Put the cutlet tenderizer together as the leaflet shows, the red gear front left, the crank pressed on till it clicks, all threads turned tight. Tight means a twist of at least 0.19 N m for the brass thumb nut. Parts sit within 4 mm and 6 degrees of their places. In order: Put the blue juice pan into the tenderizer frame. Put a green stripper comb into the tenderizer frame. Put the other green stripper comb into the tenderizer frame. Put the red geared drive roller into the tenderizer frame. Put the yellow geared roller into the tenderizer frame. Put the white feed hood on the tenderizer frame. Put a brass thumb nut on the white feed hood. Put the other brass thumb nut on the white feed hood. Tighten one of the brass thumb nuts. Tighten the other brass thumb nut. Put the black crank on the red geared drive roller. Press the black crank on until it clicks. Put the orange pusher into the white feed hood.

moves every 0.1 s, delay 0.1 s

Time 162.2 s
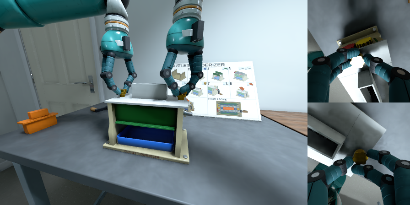C514 R521507314500600500593500536009t500483644i512523646m488494636e570447257 L478508326499600500562501579011t500516644i512493644m488482647e407464312 E529514

Ri500499500m500507503 Li500515493m500533482
R500500504501496501500i500496500m500508504
R501500504501477501500i500495500m500509505
R501500504501457501500m500510505
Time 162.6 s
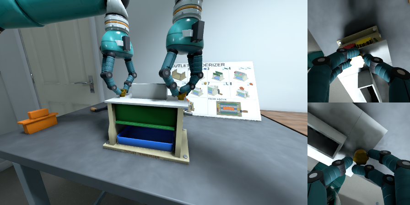C514 R521507314499600500591501542011t500481643i512523646m488495635e570447257 L478508326499600500562501579011t500516644i512493644m488482647e407464312 E529514

R502500504501447500500m500512505e500505501
R503499503501446500500t500496502i500499500m500526513e500504501
R503499503501453500500t500498502i500496500m500533513
R503500504501462500500t500501502i500499500m500522514
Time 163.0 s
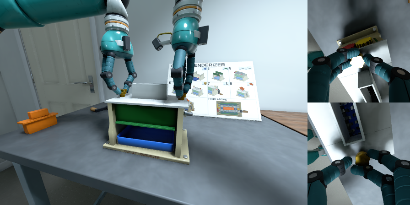C514 R521507313499600500539501592012t500479644i512523647m488494635e570450258 L478508326499600500562501579011t500516644i512493644m488482647e408465312 E529514

R504501505501478500500t500504501m500515512
Rt500505500i500499499m500514511
Rt500506500m500512511
R504502504t500506500m500513510 Li500514494m500534482
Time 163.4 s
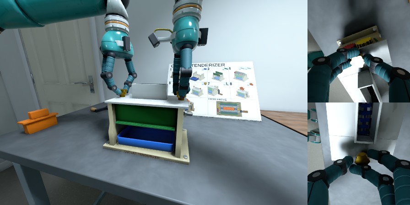C514 R521506314500600500513500599007t500482646i512522647m488491637e571451258 L478508326499600500562501579011t500516644i512493644m488482647e408465312 E529514

Rt500506499
Rt500508498
Rt500509498
hold
Rt500510496i500495499m500509506
Rt500524487i500484495m500499501
Rt500536476i500474489m500490494
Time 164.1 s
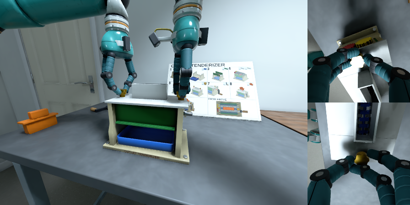C514 R521506314500600500513500599004t500484647i512522646m488490639e570451258 L478508326499600500562501579011t500516644i512493644m488482647e408465312 E529514

R502503503501502500500t500538473i500473488m500487492
R502503503500512500500t500538474m500487492
R503502503500523500500e500496499
R503502503501528499500m500489493
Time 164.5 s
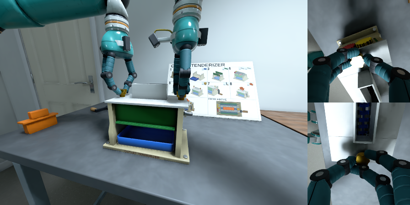C514 R521507314499600499520501598000t500488645i512517645m488488638e570451258 L478508326499600500562501579011t500516644i512493644m488482647e408465312 E529514

R504502503501528499500
R506502503500525499500 Lt500465478i500513495m500534481
R508502503500520499500i500478489
R508502502500512499500m500488493
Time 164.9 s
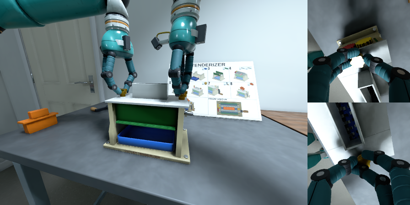C514 R519506314499600500554501584000t500490644i512512644m488488638e570449258 L479508326499600500562501579011t500516644i512493644m488482647e408464312 E529514

R509501501i500481490
hold
R509502501501502499500
hold
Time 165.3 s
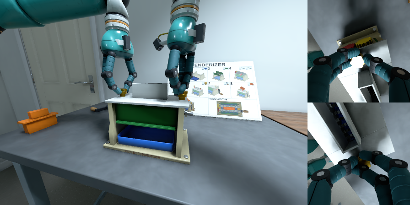C514 R519506314499600500562501578000t500491644i512509643m488488638e569449258 L479508326499600500562501578011t500516644i512493645m488482647e408464312 E529514

hold
R509503502500523499500t500534477
R508504503500543499500t500526485i500488495m500497498e500495498
R509504502500539499500t500503497i500505502m500518506
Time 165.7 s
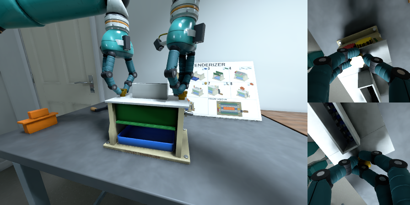C514 R519506314499600500571501570000t500491644i512507642m488487638e569449258 L479508326499600500562501578011t500516644i512493645m488482647e408464312 E529514

R510503503500525499500t500487501i500521508m500525507
R510504502500513499500t500485502i500525509m500531508
Rt500486502i500531510m500530509
Rt500483504i500536511m500532511 Li500512494m500535480
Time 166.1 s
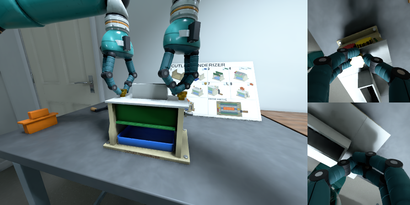C514 R519507315498600501592501538000t500490642i512498637m488493636e569448257 L478508326499600500562501579011t500516644i512493645m488482647e408465312 E529514

Rt500480504i500542511m500537512
R509504502t500477504i500547511m500542512
Rt500474504i500551510m500548512
Rt500471505i500556510m500554512
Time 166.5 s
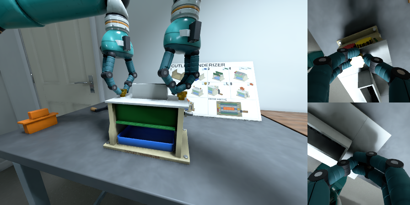C514 R519506315497600501592503538000t500491642i512499638m488496636e570448257 L478508326499600500562501579011t500516644i512493645m488482646e408465312 E529514

R513506504499502496500t500474504i500557508m500555510 Lt500465477i500511495
R519508506500485496500t500498501i500554505m500553507
R521509506501463497500t500511499i500554503m500554505
R504501502500505501500t500508499i500557500m500561502e500499500 L504501501500500500500
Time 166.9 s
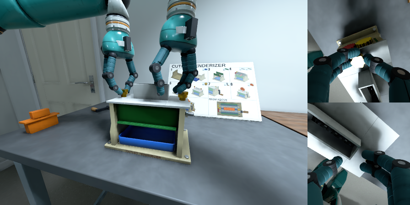C514 R516505313497600500588503547032t500463647i512514644m488509642e569448258 L479508326499600501562500578011t500516644i512494644m488483646e409465313 E529514

Rt500504499m500562502 Li500509496
R505504504499512500500i500504499 L504500501
Ri500471501m500512499 Lt500467479i500512495m500537479
R500499500i500465501m500472502 Lt500470481m500540478
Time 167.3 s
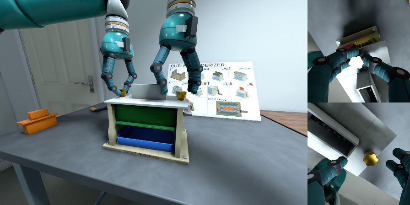C514 R516506313496600500590503544075t500471646i512564646m488563646e568447258 L478509327499600500562500579008t500512642i512494644m488480647e407465312 E529514

Ri500476499m500464502 Lt500473483i500513491m500539480
Ri500488499m500472500
hold
Rt500496500i500499500m500494499 Lt500475485i500505496m500535483
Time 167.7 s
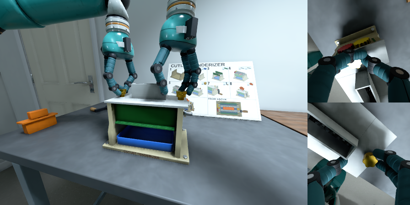C514 R516505314497600500590503544046t500472646i512532647m488537648e568447257 L479509327499600501562500579002t500511642i512505638m488478647e408465312 E529514

Rt500487500i500510500m500503499 Lt500488495i500502499m500517495
Rt500485500i500516499m500508499 Lt500501500i500499500m500500501
Rm500508499 Lt500501500i500498500m500499500
Ri500506500m500506499 Lt500502499i500497500m500498499
